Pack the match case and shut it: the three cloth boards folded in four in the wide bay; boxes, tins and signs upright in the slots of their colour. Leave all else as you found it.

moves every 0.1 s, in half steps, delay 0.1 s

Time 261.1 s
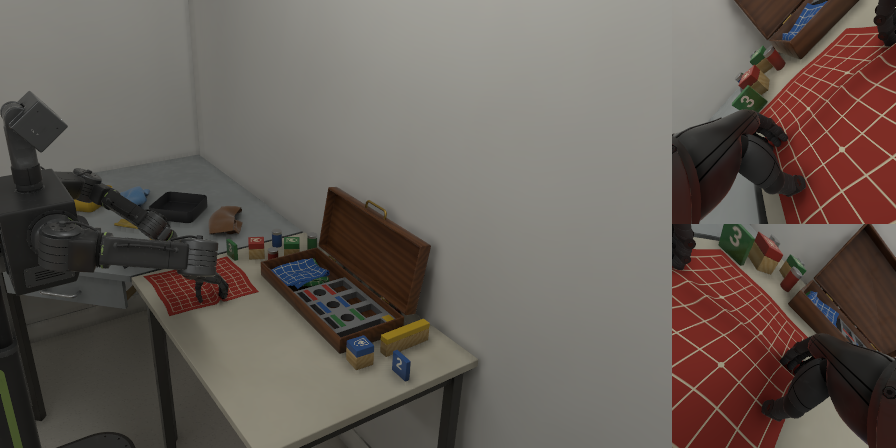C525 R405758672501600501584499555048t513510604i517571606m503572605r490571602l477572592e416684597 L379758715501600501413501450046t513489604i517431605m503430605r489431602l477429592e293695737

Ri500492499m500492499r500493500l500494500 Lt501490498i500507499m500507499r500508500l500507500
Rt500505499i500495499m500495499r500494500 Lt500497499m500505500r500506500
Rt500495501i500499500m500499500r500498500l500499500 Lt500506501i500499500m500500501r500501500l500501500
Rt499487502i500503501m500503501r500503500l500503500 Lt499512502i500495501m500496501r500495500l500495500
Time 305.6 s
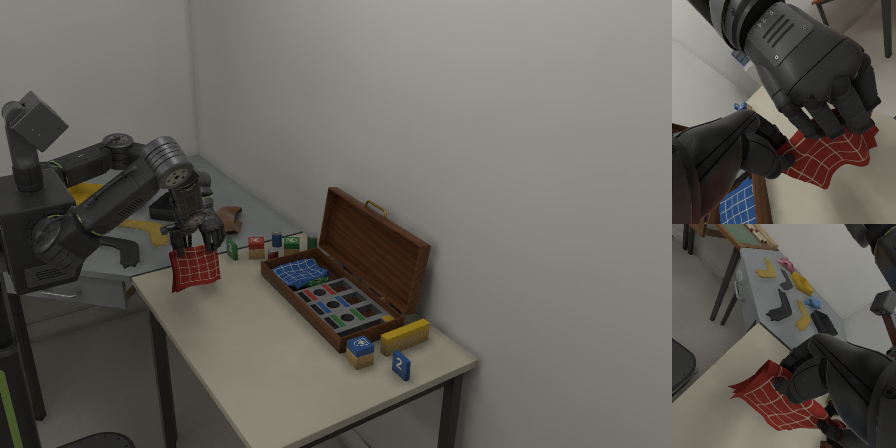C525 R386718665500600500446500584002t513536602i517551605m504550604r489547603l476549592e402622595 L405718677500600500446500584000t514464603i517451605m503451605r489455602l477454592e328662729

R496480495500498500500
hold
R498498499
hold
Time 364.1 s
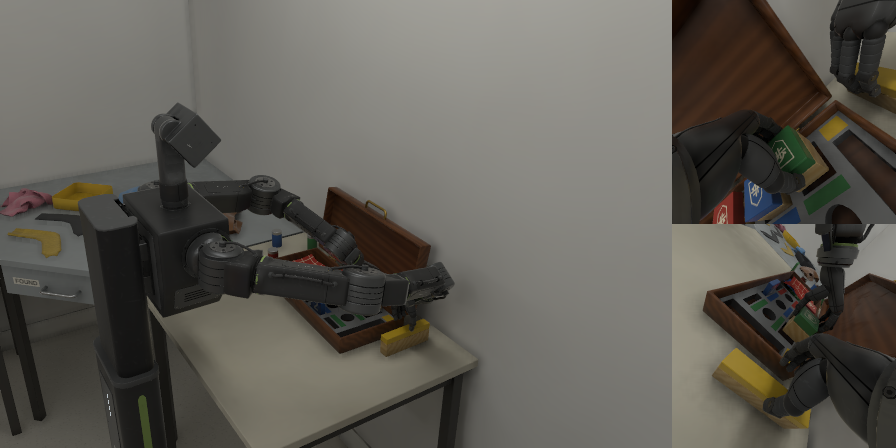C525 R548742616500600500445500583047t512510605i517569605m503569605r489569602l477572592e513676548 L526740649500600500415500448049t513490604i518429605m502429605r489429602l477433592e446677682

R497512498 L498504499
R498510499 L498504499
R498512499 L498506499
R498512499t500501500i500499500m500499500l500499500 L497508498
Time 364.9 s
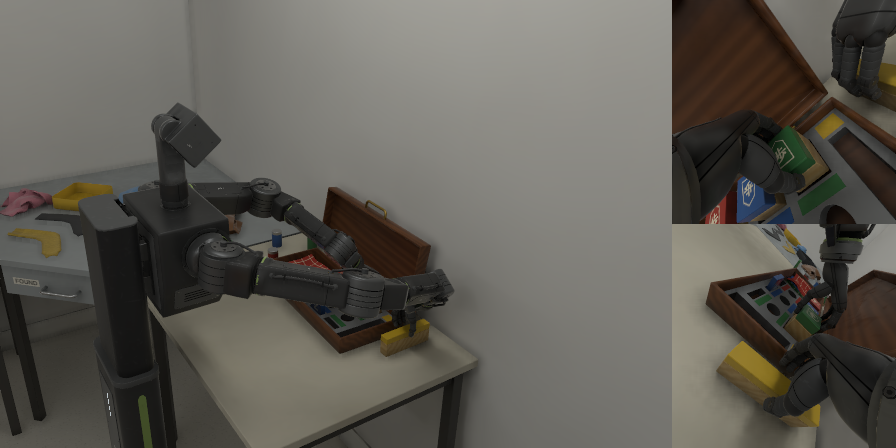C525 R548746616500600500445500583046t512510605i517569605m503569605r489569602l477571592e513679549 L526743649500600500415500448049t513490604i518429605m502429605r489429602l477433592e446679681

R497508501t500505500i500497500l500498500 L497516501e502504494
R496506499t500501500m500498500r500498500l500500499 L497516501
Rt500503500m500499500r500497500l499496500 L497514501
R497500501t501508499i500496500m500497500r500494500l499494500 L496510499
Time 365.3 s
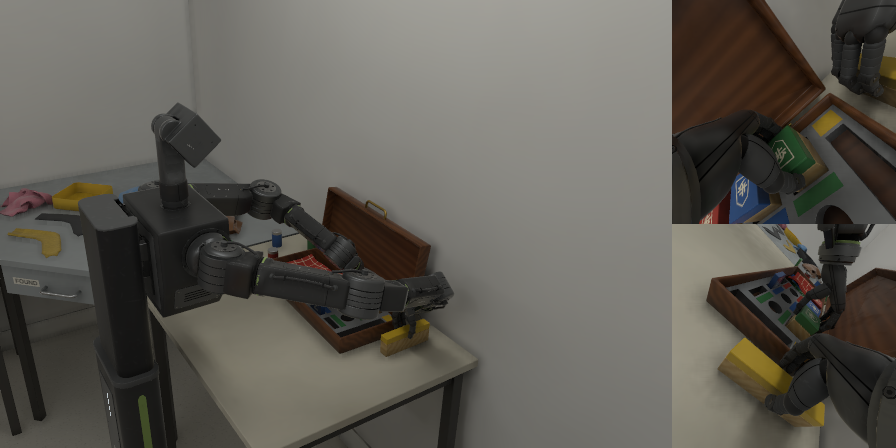C525 R548748616500600500445500583039t513514604i517566605m503567605r489567602l477569592e513680550 L526746649500600500415500448049t513490604i518429605m502429605r489429602l477433592e446680680

Rt500503500i500496500m500495500r500496500l500496500 L497506501
Rt500504500m500498500r500497500l500497500 L497504501
Rt500510498i500494499m500496499 L497502501
Rt501517496i500491498m500495499
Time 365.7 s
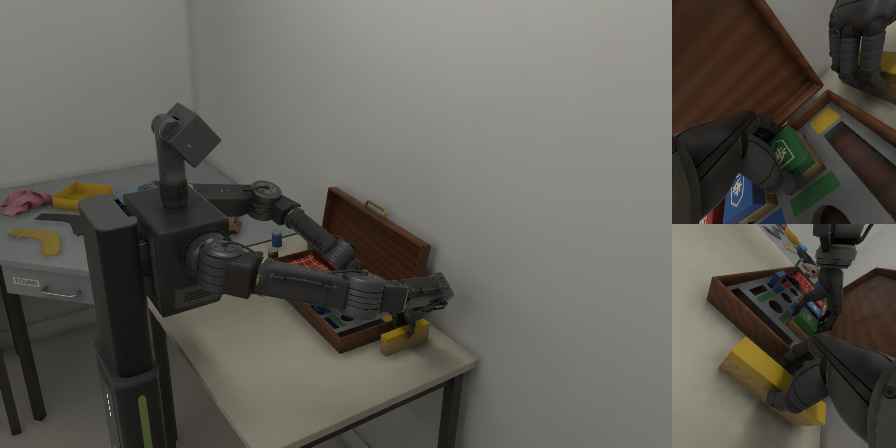C525 R548749616500600500445500583031t513519604i517562605m503562605r489563602l477564592e513680550 L526747649500600500414500448049t513490604i518429605m502429605r489429602l477433592e446681680

Rt500497500i500500501m500499500
Rt500497501r500496500l500496500
Rt500504500i500497500m500499500r500494500l500495500
Rt501513497i500493498m501497499r500498500l500498500
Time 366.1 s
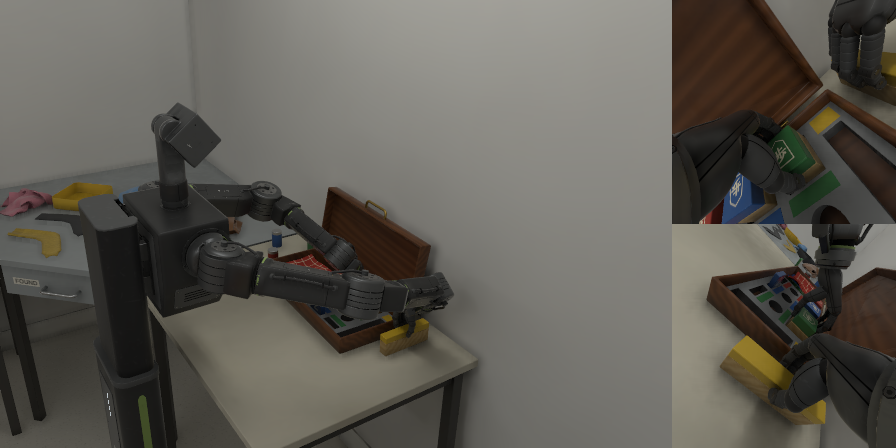C525 R548749616500600500445500583028t513521604i517561606m503561605r489561602l477563592e513680550 L526748649500600500414500448049t513490604i518429605m502428605r489429602l477433592e446681680

Rt501517495i500491497m501495499r501497499l500497500
Ri500491498r501497499
Rt501515496i500490498m500495499l500497500
hold
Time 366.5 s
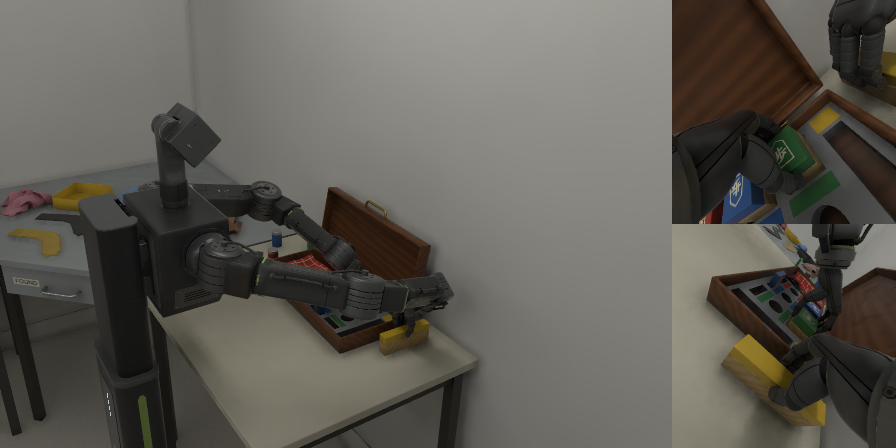C525 R548749616500600500445500583024t514524604i518560605m504560605r490559602l477558592e513680550 L526748649500600500414500448049t513490604i518429605m502429605r489429602l477433592e446681680

hold
Rt500516495
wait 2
L497500501t500491499i500506500m500503500r500501500
Lt500499500i500501500m500501500r500501500
Lt500501500i500499500m500499500r500499500l500499500
L496500499t500501500i500498500m500498500r500498500l500498500
Lt500501500i500498500m500498500r500497500l500497500
Lr500498500
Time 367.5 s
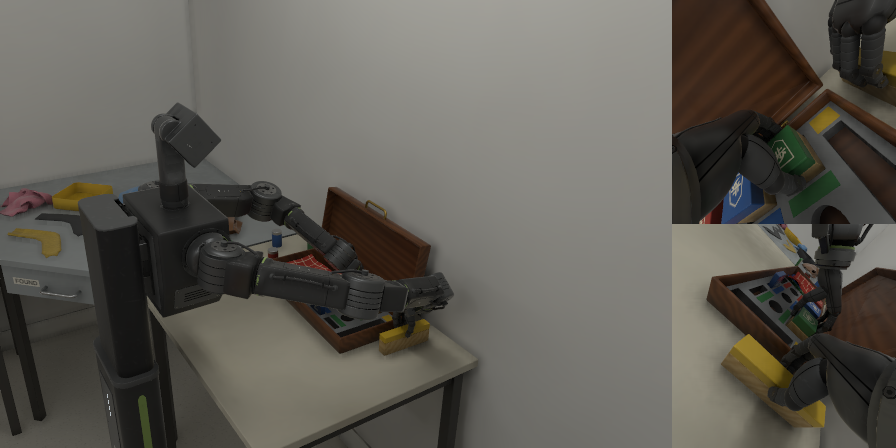C525 R548749616500600500445500583023t514523604i518559605m504559605r490558602l477557592e513680550 L526748649500600500414500448053t513493604i518427605m502427605r489427602l477431592e446681680

Rm500497499l501499500 Lt500503500i500498500m500497500r500498500l500497500
Lt500502500i500498500m500498500r500499500
Lt500503500i500499500m501500500l500496500
Li500501500l501498500
L496498499t500503500i500499500m501499500r500498500l501497499
Ll500497499
hold
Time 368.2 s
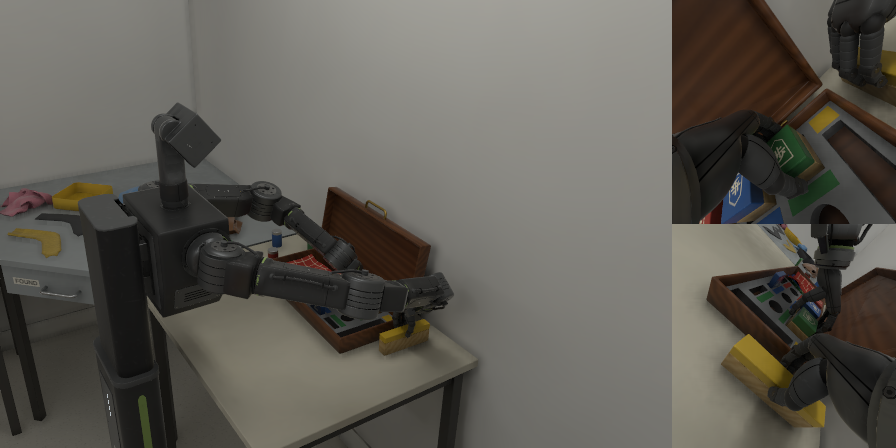C525 R548749616500600500445500583023t514523604i518559605m503559605r490558602l477557592e513680550 L525748649500600500415500448061t513497604i518424605m503424605r489424602l477424591e446681680

hold
Ll500499500
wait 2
R496490499 L497488501
R496480499 L496476499
R496474499 L496466499
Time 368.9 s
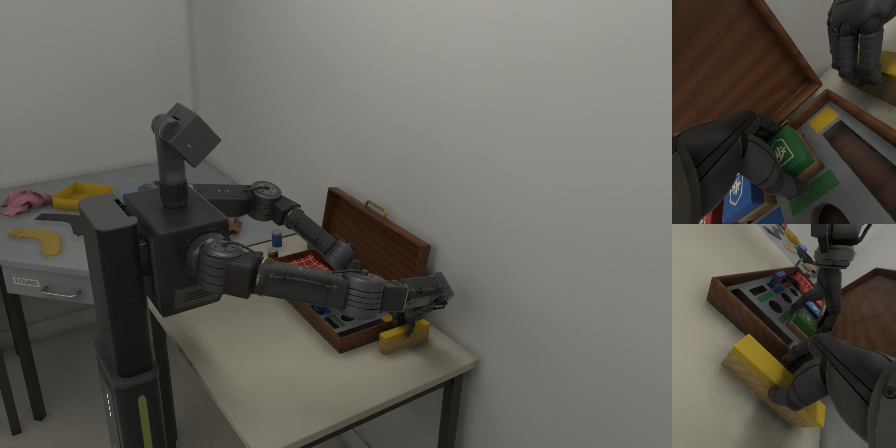C525 R548748616500600500445500583023t514523604i518559605m503559605r490558602l477557592e513680550 L525747649500600500415500448062t513498604i518424605m503424605r489423602l477422591e446681680

R496472499 L496462499
R497472501 L497462501
R497470501 L497462501
R497470501e502482501 L497462501
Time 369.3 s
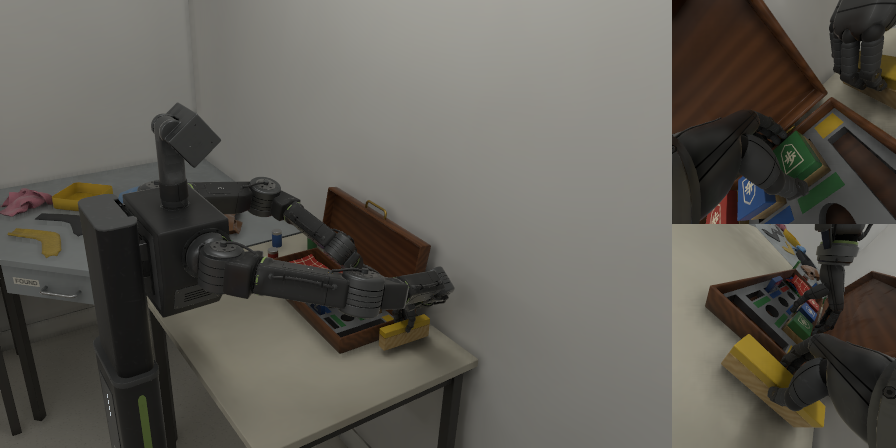C525 R548744616500600500445500583023t514523604i518559605m503559605r490558602l477557592e513678548 L525741648500600500415500448062t513498604i518424605m503424605r489423602l477422591e446678681

R496470499 L492464504
R488472497 L471472522501500498500e485476531
R477474495 L448480542t500499500i500501500r500501500l500501500
R469474492t499516495m500496499r500498500 L430486559t500494500i500504500m500502500
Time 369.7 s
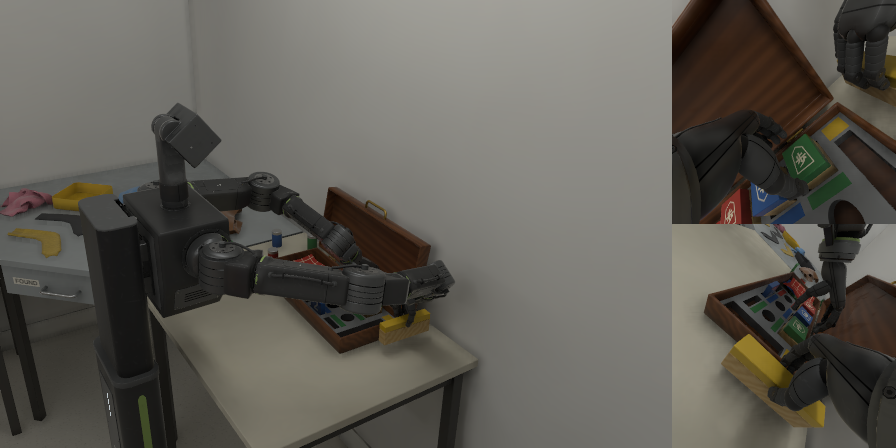C525 R547739615500600500445500583023t514523604i518559605m503559605r490558602l477557592e513674546 L522736651501600501414501448061t513498604i518424605m503424605r489423602l477423591e443674686

R468474491 L423488566501502498500t500498500i500502500r500502500l500501500
R468476491 L420490567t500495500i500503500
R469476489 L420490567t500501500i499500500m500502500r500502500l500499500e430488574
R469476489 L420492567500500500500i499500500m500501500e429484568
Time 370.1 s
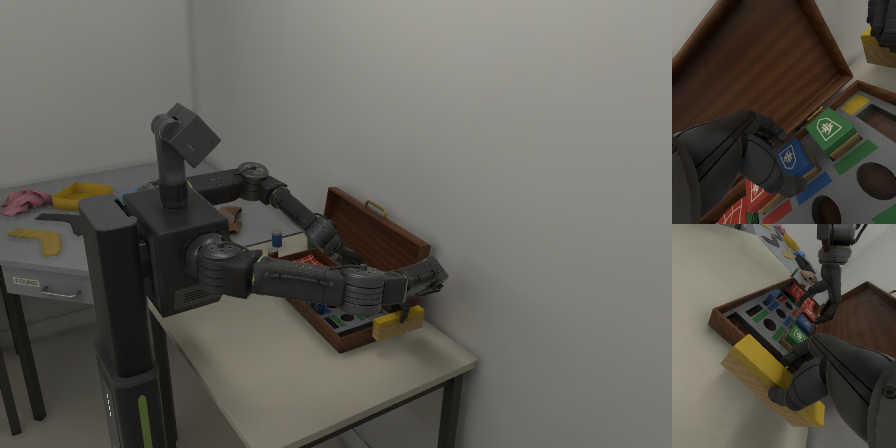C525 R542736614500600500445500583023t513523604i518559605m503559605r490559602l477557592e512672542 L511734661502600501414503449055t513494605i518427605m503425605r489425602l477426592e436672696

R467476488 L420492567501502498500t500501500i500501500m500502500r500502500e423482566
R466476490 L420492567i500501500m500501500r500501500
R468476491 L420490567r500501500l500501500
R472484498 L417494568500500500500t500494500i500503500m500501500r500501500
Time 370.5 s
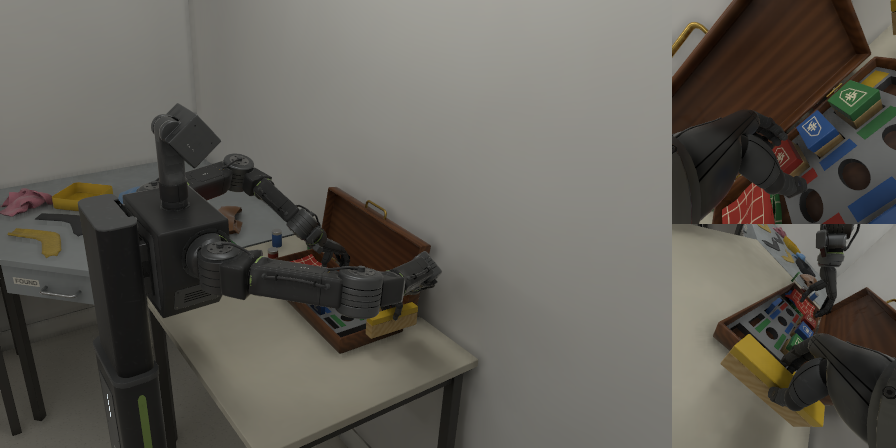C525 R538732612500600500445500584023t513523604i518559605m503559605r490559602l477557592e511670536 L499733671503600502414504450055t513494605i517428605m503427605r489427602l477425592e423670707

R475490505 L415500566t500498500i500501500
R479496510i500491498r500497499 L414504568t500495500i500503500m500502500r500501500e406494544
R480498513 L414504568t499500500i500501500m500501500r500502500l500501500
R480500513 L414504568t500501500i501500500m500501500
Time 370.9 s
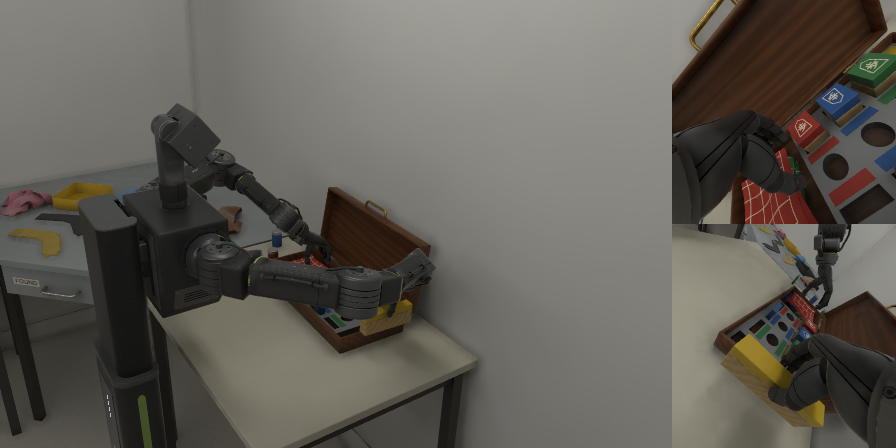C525 R534731613500600500445500583023t513523604i518559605m503559605r490558602l477557592e511669534 L485733683504600502414504450049t513491605i517430605m504428605r489428602l477426592e408669716

R480500513 L414504565t500501500i501500500m500501500l500501500
R480500513500498500500 L414504565500498500500
R481498514 L414504565r500501500l500501500
R482498512 L414504565t500495500i499503500m500501500e390498507
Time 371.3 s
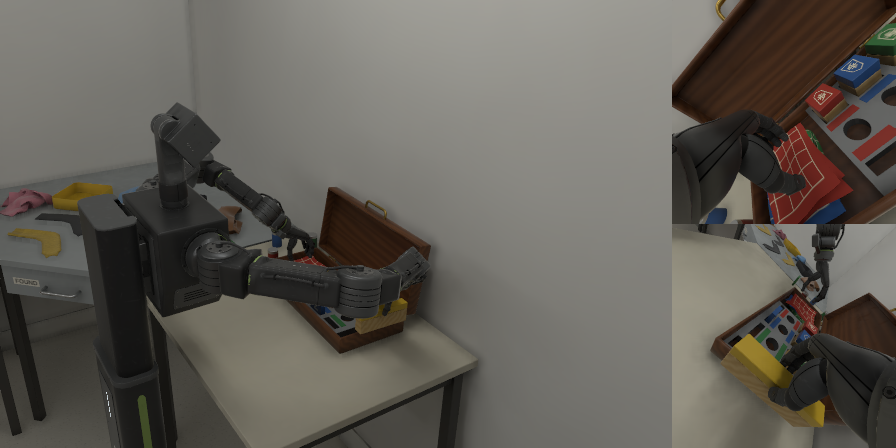C525 R531731615500600500444500583023t513523604i518559605m503559605r489558602l477557592e511669535 L472734694504600502414504449049t513491605i518430605m504429605r489429602l477428592e390669720

R482500512 L414504565t500499500i499501500r500502500l500502500e390496499
R481500511 L415504566t500495500i499503500m500502500
R480500513 L417504565t500501500i500501500m500502500
R480498513 L417504565
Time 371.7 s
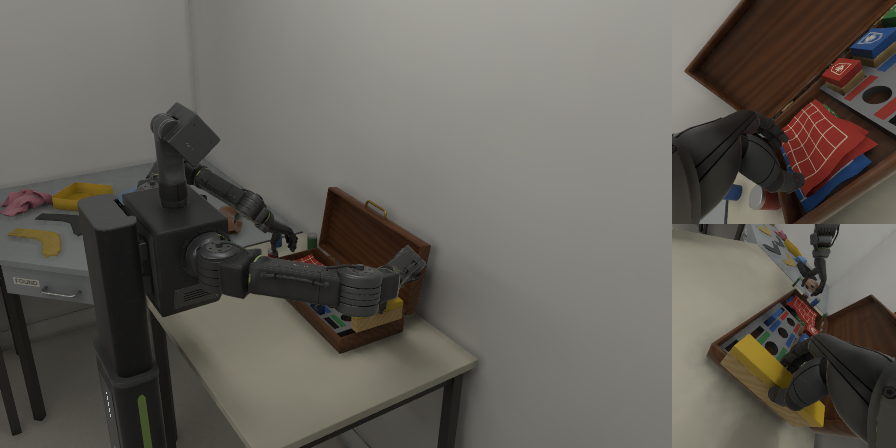C525 R528731617500600500444500583023t513523604i518559605m503559605r489558602l477557592e511669536 L458734705504600502414505449044t513488605i517432605m504431605r490431602l477430592e371669721

R481498514e503494509 L415504564t500501500r500501500l500501500
R482500512e503494509 L414504565502498501500m500501500
R481500511e503496509 L414504565r500502500
R481500511e504498508 L415504566t500495500i500503500m500502500
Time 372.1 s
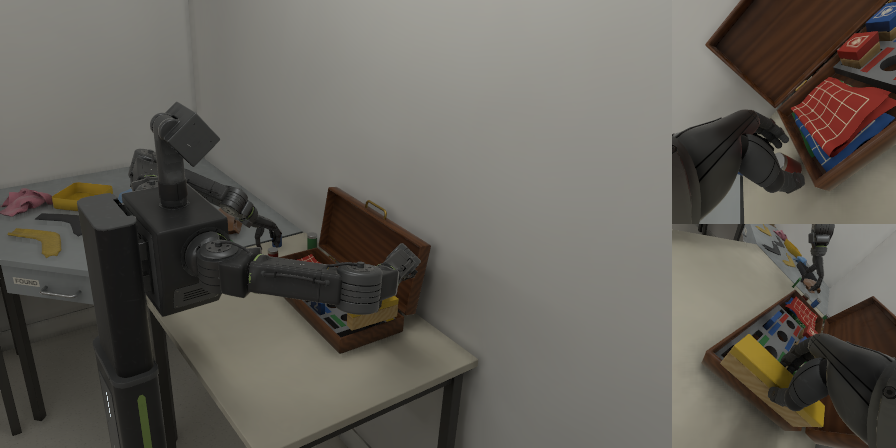C525 R525731620500600500444500583023t513523604i518559605m503559605r489558602l477557592e511668537 L442735717504600502414504449044t513489605i517433605m504432605r490432602l477431592e349670715

R481500511e504500508 L417504565501498498500t500498500i500502500l500501500
R481500511500498500500e503500509 L417504565t500495500i500503500m500502500r500501500
R482500510e502498508 L417504565t500501500i501500500m500501500r500501500l500502500e453502469
R483500511e504498505 L415502566t500501500i501500500m500501500e437508454
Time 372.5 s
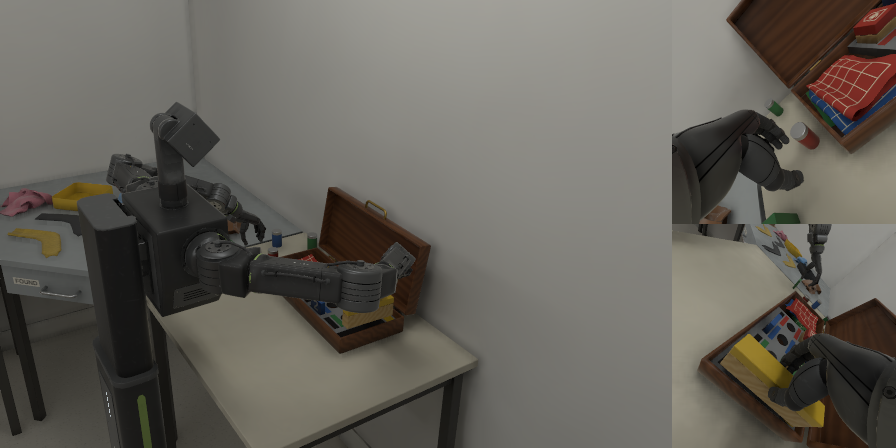C525 R522731622500600499444500583023t513523604i518559605m503559605r489558602l477557592e512668538 L430736727505600502415505448039t513486605i517435605m504434605r490433602l477432592e338671709

R482500512 L414502565t500501500i500501500m500501500r500502500e442508454
R482498512 L415500566i500501500r500501500e451510458
R482500510 L419504561t500499500r500501500l500501500e461504465
R487508506 L443508544m500501500
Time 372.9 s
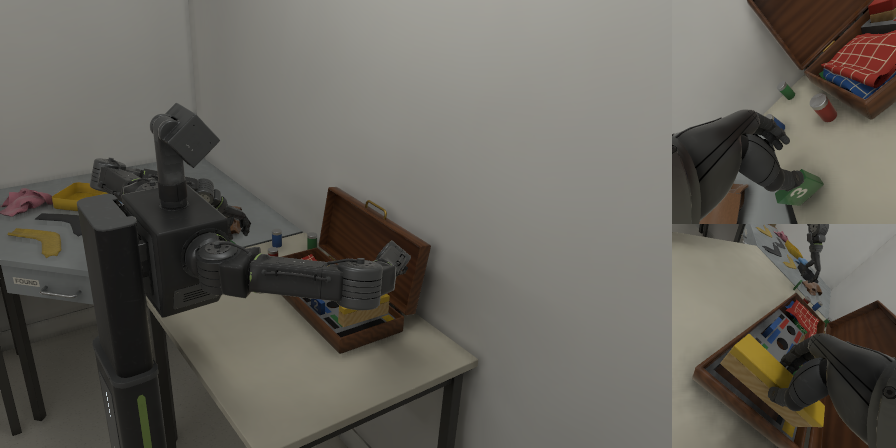C525 R519732624500600499443501582023t513523604i518559605m503559605r489558602l477557592e512667539 L415737739505600502415505448039t513486605i518436605m504435605r490435602l477433592e326672700

R493516503 L468512522r500501500
R497522501 L488514507
R500524500 L497516501t500499500l500501500
R499524497 L499516497m500501500
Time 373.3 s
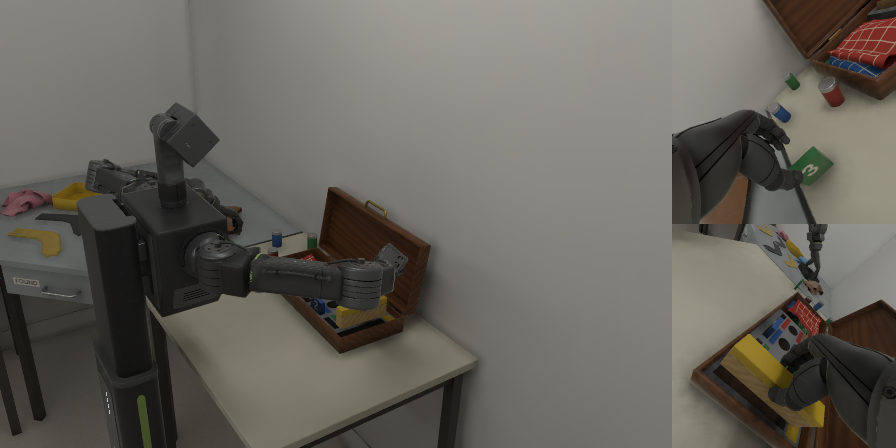C525 R518734625500600499443501582023t513523604i518559605m503559605r489558602l477557592e512668540 L411739742505600502415505448038t513486605i518436605m504436605r490435602l477434592e325672699

R499522497 L499514497
Rt500516495l499499499
R498506499
hold
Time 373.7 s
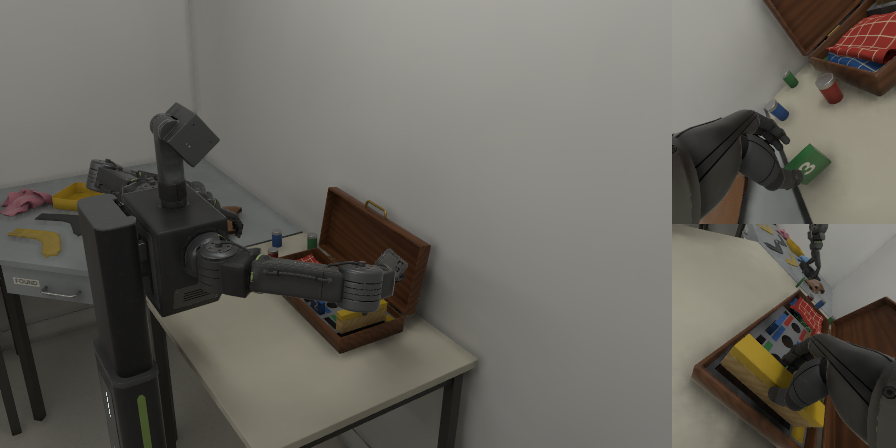C525 R519738625500600499443500582023t513523604i518559605m503559605r489558602l477557592e512670541 L411741742505600503415505448037t513485605i518436605m504437605r490435602l477434592e326672700

L499500497
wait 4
R501500496 L501498496
R502500494
hold
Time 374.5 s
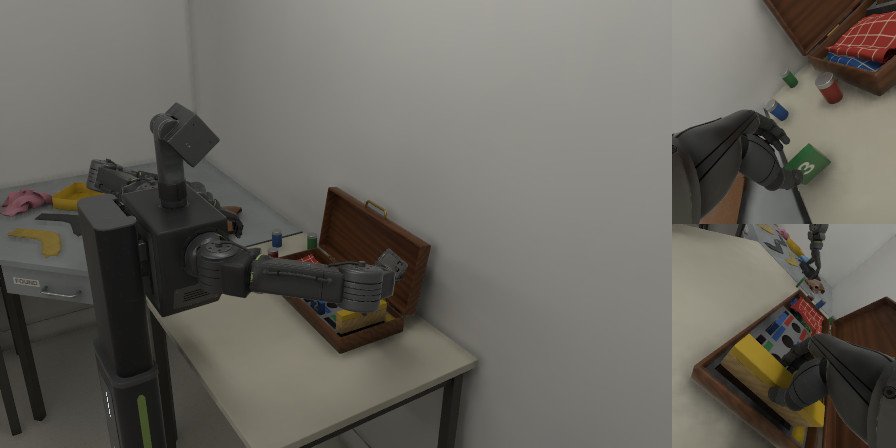C525 R518738625500600499443500582023t513523604i518559605m503559605r489558602l476556591e512671541 L411742742505600503415505448037t513485605i518436605m504437605r490435602l477434592e326672700

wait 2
Rl501500500
hold
R498500499 L499502497
R498504499 L499506497
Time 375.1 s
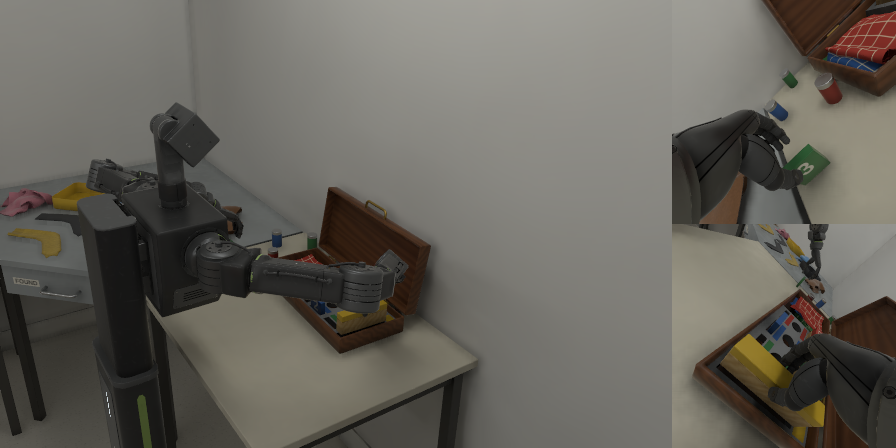C525 R519738625500600499443500582023t513523604i518559605m503559605r489558602l477557591e512671540 L411742742505600503415505448037t513485605i518436605m504437605r490435602l477434592e326672700

R500508500 L499510497
R500508500 L499514497
R500510500 L499514497t500499500i500501500r500501500
R498510499 L499514497
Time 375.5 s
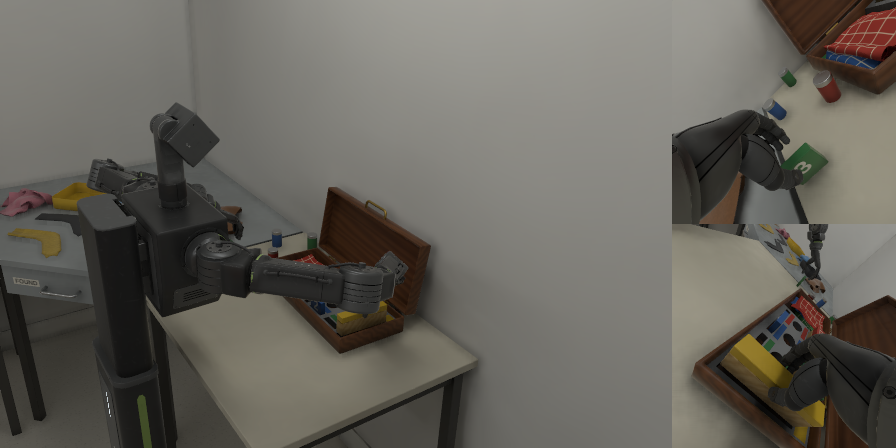C525 R519740625500600499443500582023t513523604i518559605m503559605r489558602l477557591e512671541 L411744742505600503415505448037t513485605i518436605m504437605r490435602l477434592e326672700

R499512497 L499514497t500497500m500501500r500501500l500501500
R499512497 L499514497t500499500i500501500
R499514497 L498512499t500498500r500502500l500502500
R499514497 L498508499t500499500i500502500m500501500
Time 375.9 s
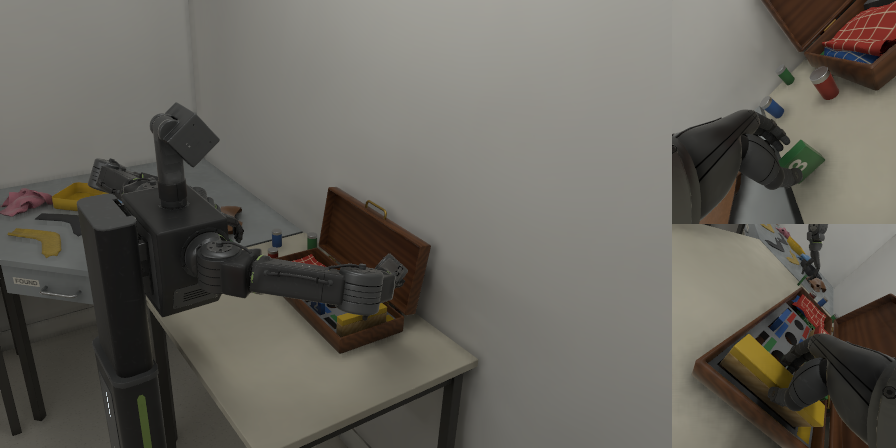C525 R519742625500600499443500582023t513523604i518559605m503559605r489558602l477557591e512672541 L411746742505600503415505448034t513483605i518437605m504437605r490436602l477435592e327672701

R499516497 L498506499t500498500i500501500r500502500l500502500
R499516497 L499506497t500492498i499504499m500503499
R499516497 Lt500497500i500504500m500504500r500504500l500504500
R498512499 L499502497t500496499i500502500m500501500r500503500l500503500
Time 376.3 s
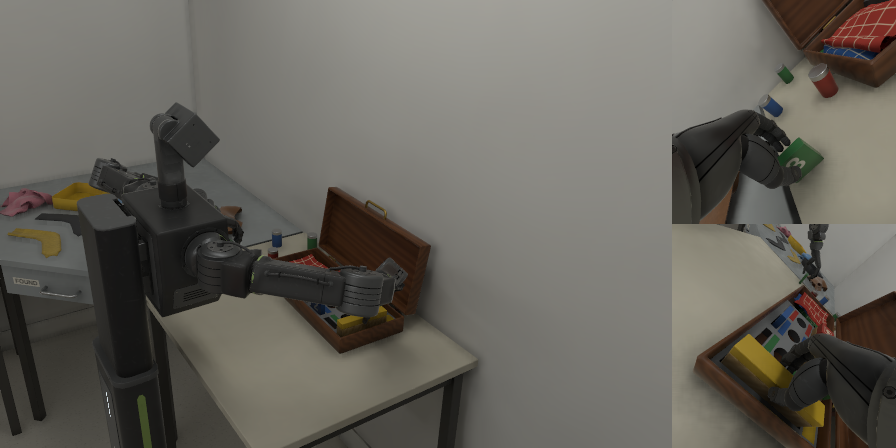C525 R519745625500600499443500582023t513523604i518559605m503559605r489558602l477557591e512674542 L411748742505600503415505448027t513479604i518440605m504439605r490439602l477437592e328672702

R498510499 Lt500501501m500501501l500501500
R498506499 Li500502500m500502500r500503500l500503500
R499504497 Lt500496499i500503499r500503500
R499502497 Lt500499500i500501500m500503500l500502500
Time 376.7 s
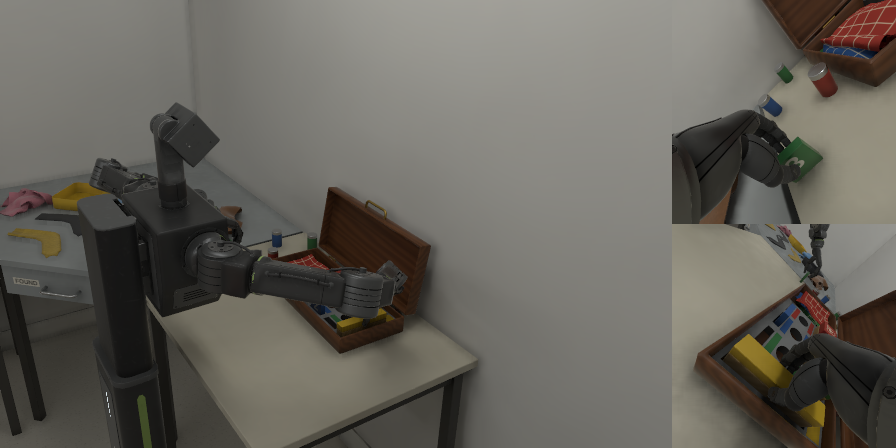C525 R519746625500600499443500582023t513523604i518559605m503559605r489558602l477557591e512675542 L411748742505600503415505448024t513478604i518443605m504442605r490443602l477441592e328672702

Lt500497499i500501500m500501499l500501500
Lt500493499i500503500m500502499r500502500l500503500
Lt500498500i500503500m500503500
Lt500501500i500499500m500500501l500502500
Lt500496499i500503500m500502500
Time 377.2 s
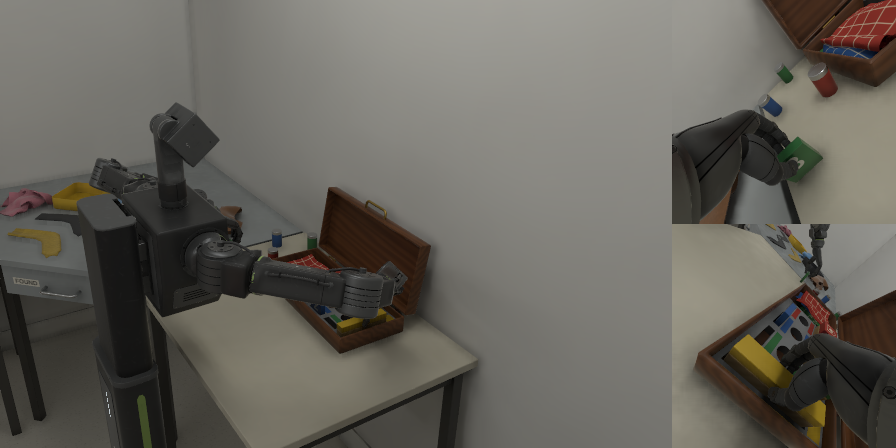C525 R519747625500600500443500582023t513523604i518559605m503559605r489558602l477557591e512675542 L411748742505600503415505448015t513473603i518445605m504445605r490445602l477444592e328672702

Ri499492498l499501501 Lt500502500i500499500m499500500
Lt500495499i500503499m500502499
Lt501490497i500506498m500503499
Rl500498500 Lt501485495i499508498m500504498
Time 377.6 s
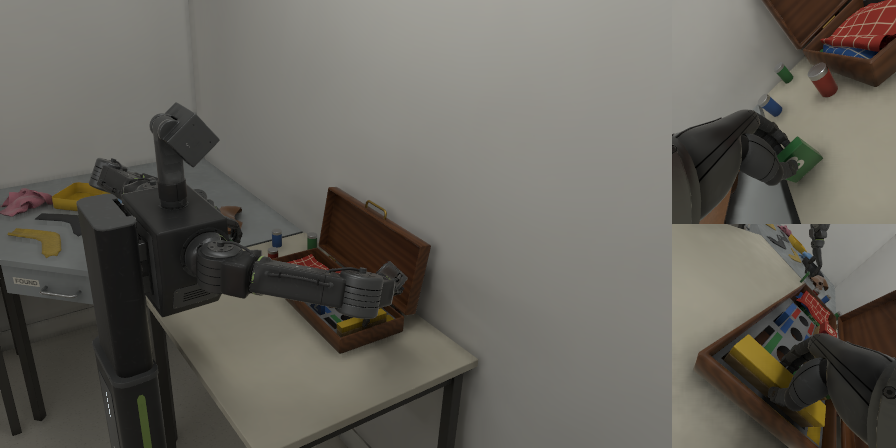C525 R519747625500600500443500582023t513523604i518559605m503559605r489558602l477558592e512675542 L411748742505600503415505448015t513473603i518446605m503446605r490446602l477445592e328672702

Lt501488496r500504500l500504500
Li499507498m500504499
Li500508498r500504500l500504500
Lt501489496m500504499r500503499
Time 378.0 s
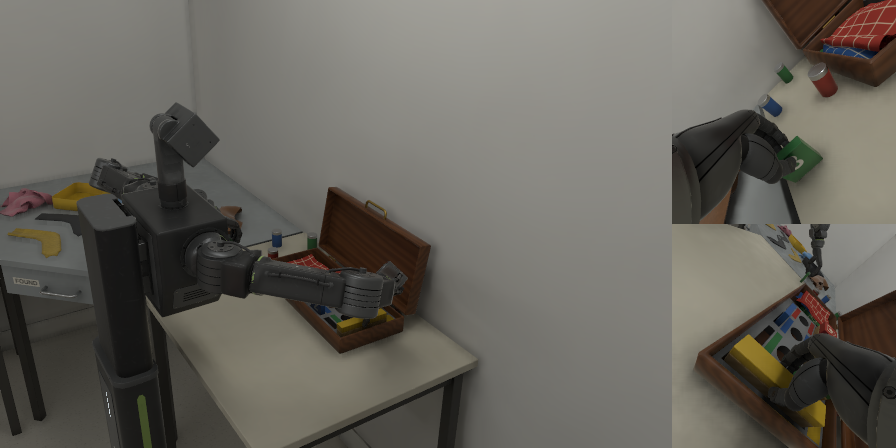C525 R519747625500600499443500582023t513523604i517559605m503559605r489558602l476557592e512675542 L411748742505600503415505448010t513469603i517447605m503447604r490448603l477447592e328672702

Li500509498r500503499
Lt501488496m500504499l500501500
hold
hold
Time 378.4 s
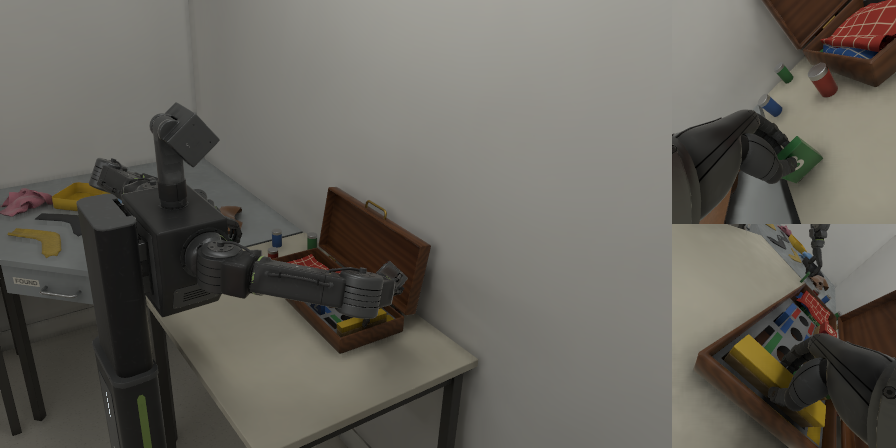C525 R519747625500600499443500582023t513523604i517559605m503559605r489558602l476557592e512675542 L411748742505600503415505448009t513470603i518448605m503448605r489449602l477450592e328672702

Lt500486495i500509497m501504499l500501500
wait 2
Rt500508498i500496499m500498499r500499500
Rt500501500i500499500m500499500r500499500l500500501
Rt500499500i500501500m500501500r500501500l500501500 L499496497
R498500499t500499500i500502500m500502500r500502500l500502500 L499492497
Ri500501500m500501500r500501500l500501499 L499490497
Rt500499500i500501500m500501500r500501500l500502500 L498486499
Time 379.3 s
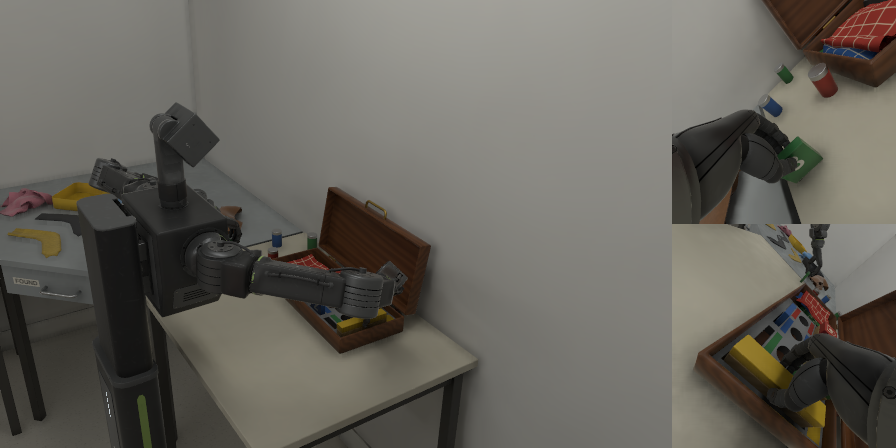C525 R519747625500600499443500582027t513521604i517561605m503560605r489559602l476558592e512675542 L411748742505600503415505448010t513470603i518448605m504448605r489449602l477451592e328672702

R498500499t500497500i500503500m500503500r500504500l500504500 L498486499
Rt500496500m500502500 L498486499
R497500501t500498500i500501500 L499488497
Rt500497500l500505500
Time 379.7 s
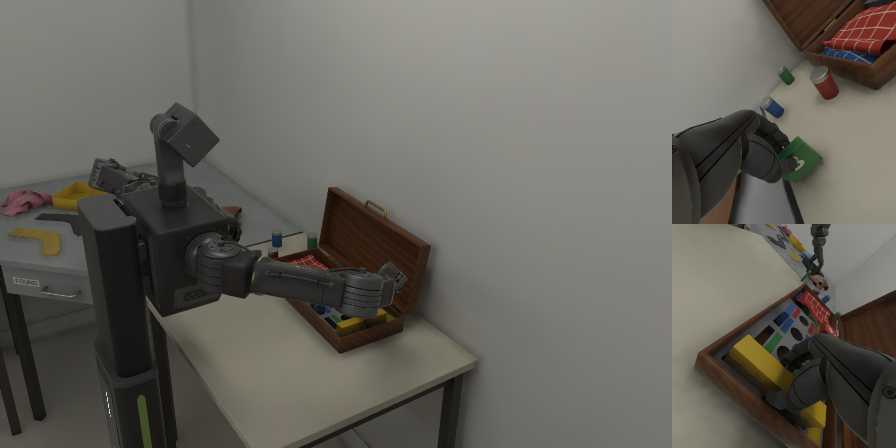C525 R519747625500600499443500582032t513519604i517563605m503563605r489563602l476562592e512675542 L411746742505600503415505448010t513470603i518448605m504448605r489449602l477451592e327672701

Rm500501500l500504500
Rt499497500
R499498497
hold
R499496497 L498496499
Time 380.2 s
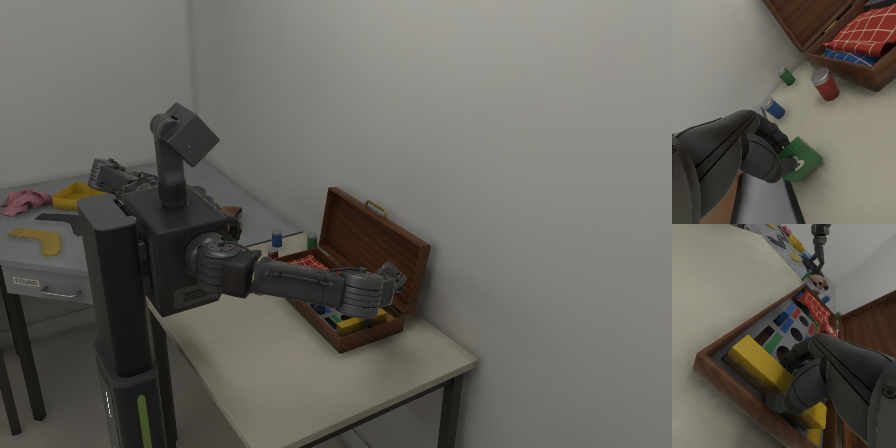C525 R518747625500600499443500582035t513516604i517563605m503564605r489564602l476566592e512675543 L411745742505600503415505448010t513470603i518448605m504448605r489449602l477451592e327672701

R499486497 L501484496
R499474497t500499500i500501500 L504472493
R499466497e501480496 L506464492
R498462499e501476496 L507460490
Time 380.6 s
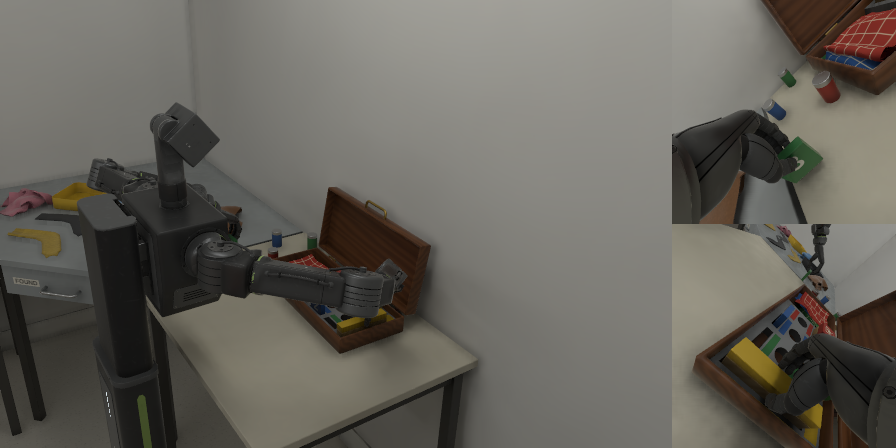C525 R519744625500600499443501582036t512515604i517564605m503564605r489564602l476566592e512674542 L412742741505600503415505448010t513470603i518448605m504448605r489449602l477451592e326672700

R498462499 L506458492
R499462494500502500500t500499500i500501500m500501500r500501500 L509460487
R498466477502512501500 L520466470
R497472457504524501500t500499500i500501500m500502500r500502500l500501499 L532474452
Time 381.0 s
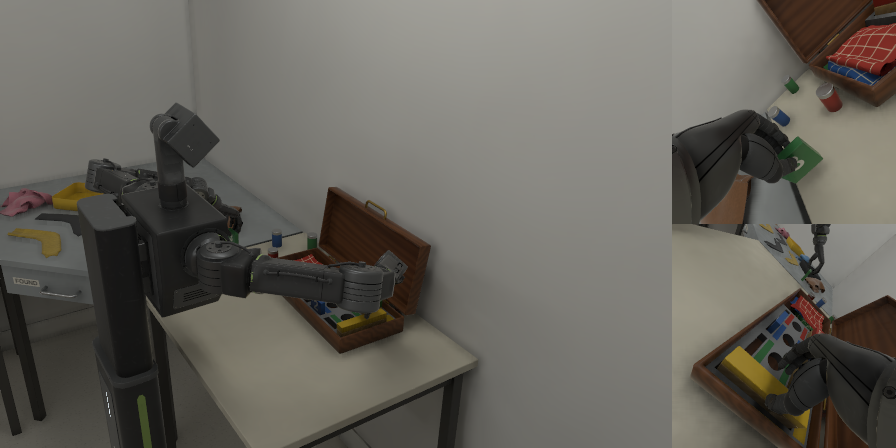C525 R519738625500600500444500583037t512514604i517564605m503564605r489564602l476566592e512671541 L413736740505600503415505448010t513470603i518448605m504448605r489449602l477451592e325672699

R498476441506534502500t500499500i500501500 L542478437
R498476434508540503500t500498500i500501500r500502500l500502500 L546480430
R496478433508540503500i500501500 L547482428e521504519
R496478433508540503500i500502500m500501500l500502500 L549482429e528508523
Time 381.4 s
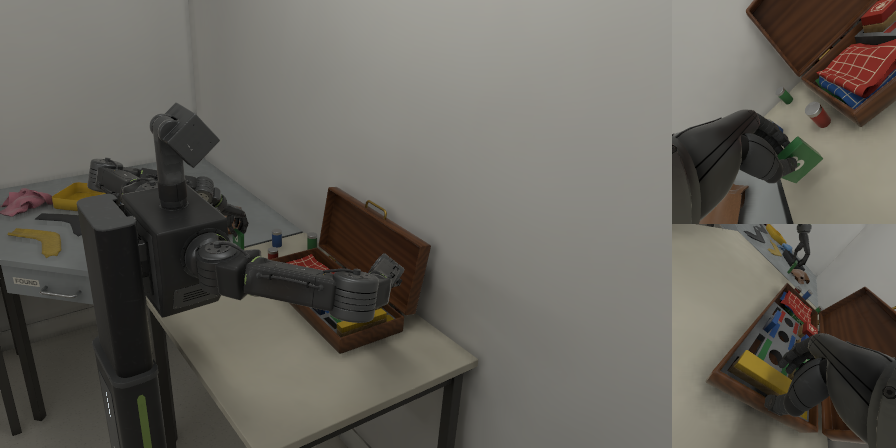C525 R518734615500600504463497593040t512513604i517565605m503566605r489566602l476568592e507668525 L421732729504600503415505448009t513470603i518448605m504448605r489449602l477451592e327672701

R495478435508540503500r500501500 L549482429
R494478433508540503500t500499500m500502500r500501500 L549482429
R494478433508540503500i500501500 L547482428
R494478436508538503500r500501500 L547482428
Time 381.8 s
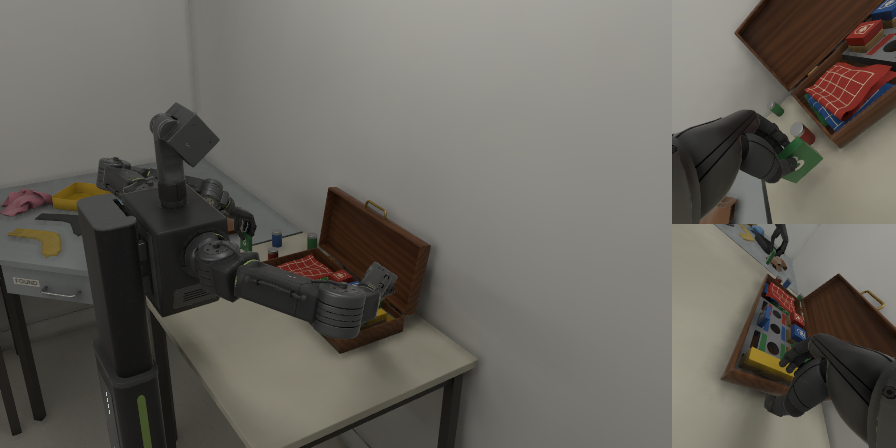C525 R518730604500600508486492599043t512512604i518567605m503567605r489567602l476569592e499668511 L429730717504600503415505448009t513470603i518448605m504448605r489449602l477451592e333672706

R494484448506532502500 L554488425
R494490462504526501500 L559494421
R494494472504520501500 L563498419498502499500t499487495i499510497
R497496476503518499500 L563500419
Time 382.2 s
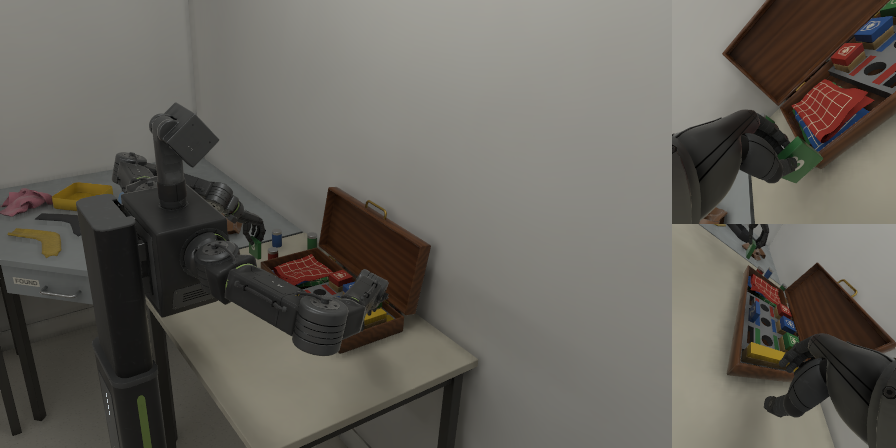C525 R517728597501599511503489599044t512512604i518567605m503568605r489568602l476569592e491669502 L439728705504600503415505448009t513470603i518448605m504448605r489449602l477451592e345670714

R497496476503516499500 L564500418
R495494475503516499500 L564500418500504500500e628488539
R495494475503516499500 L564500418e635486527
R495494475503516499500 L564500418
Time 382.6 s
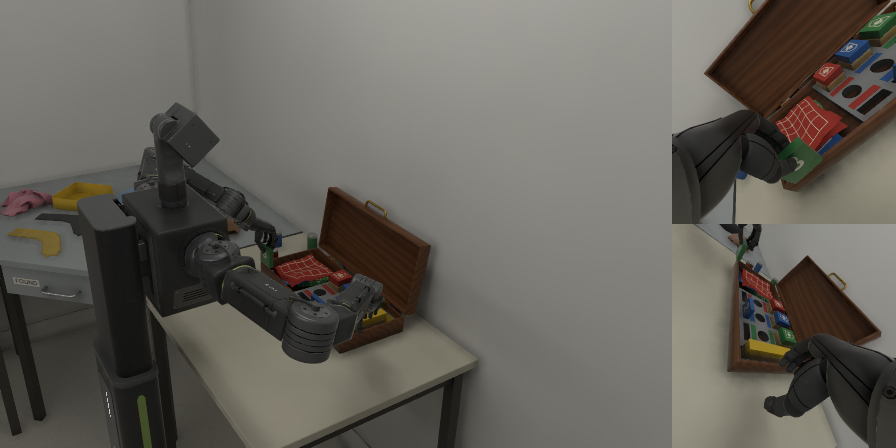C525 R517728594502599513511487599044t512512604i518567605m503568605r489568602l476569592e488670499 L448728693504600502414505449009t513470603i517448605m504448605r489449602l477451592e360669719

R495496475503516499500 L564500418
R495496475503516499500 L564500418498502499500e642488495
R494496477503516499500 L564500418498504499500e641472485
R494496477503516499500 L564498418e647454470
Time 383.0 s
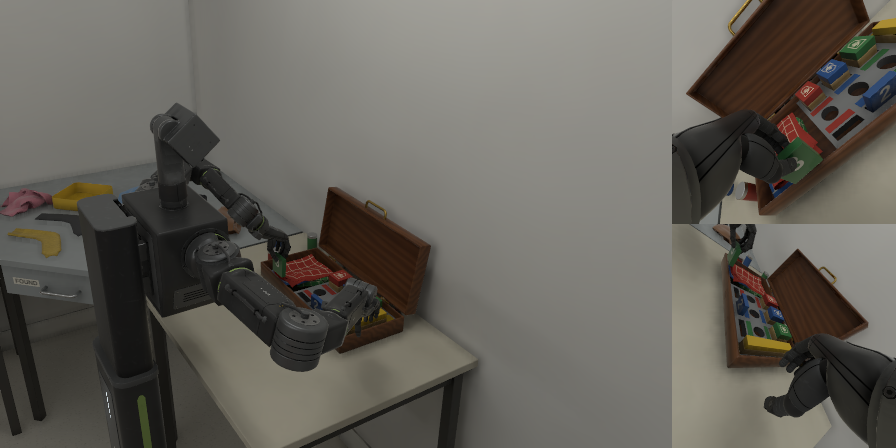C525 R516727590504599514520485597044t512512604i518567605m503568605r489568602l476569592e483671495 L459729680504600502414505450009t513470603i517448605m504448605r489449602l477451592e383668721

R495494475503518499500 L561500418e642448459
R494494477503516499500 L563498419501502498500e639444446
R494494477503516499500 L563498419e632442434
R494494477504516498500e467510481 L563498419501504498500e623440423
